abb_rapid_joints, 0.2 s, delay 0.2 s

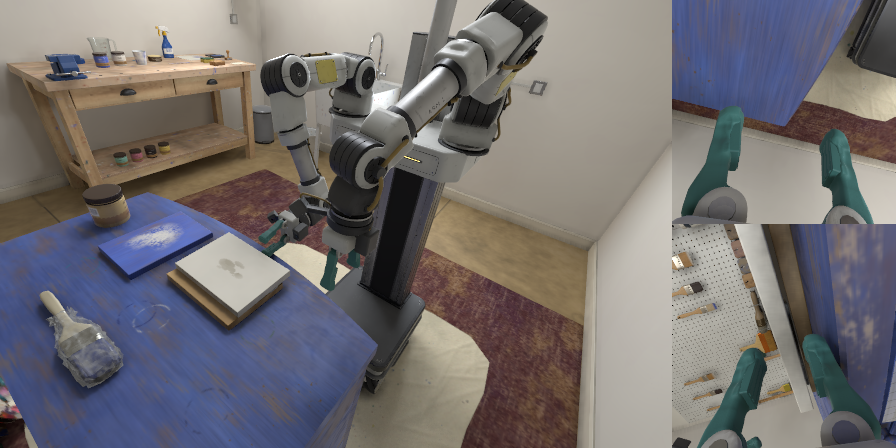R joints 5 81 20 110 1 -91 70, 508 -80 888, 99 1 -14, -14 0 -99, 30. L joints 18 52 30 80 -30 53 -71, 563 160 999, 5 0 -100, -100 0 -5, 60. Torso joints 740. Camera 892 350 1357, -69 -44 -57, -59 80 9
T_ROB_R: MoveAbsJ [4.7,80.6,20.3,109.5,1.4,-91.3,70.1], vmax, fine, tool0;
T_ROB_R: g_MoveTo 30.0;
T_ROB_L: MoveAbsJ [17.7,51.8,29.9,79.8,-29.7,53.2,-70.6], vmax, fine, tool0;
T_ROB_L: g_MoveTo 60.1;
Set_torso [740.5];

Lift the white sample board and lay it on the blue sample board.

T_ROB_R: MoveAbsJ [4.6,80.8,20.2,108.0,1.3,-90.3,70.1], vmax, fine, tool0;
T_ROB_L: MoveAbsJ [17.6,51.9,29.9,79.7,-29.7,53.2,-70.6], vmax, fine, tool0;
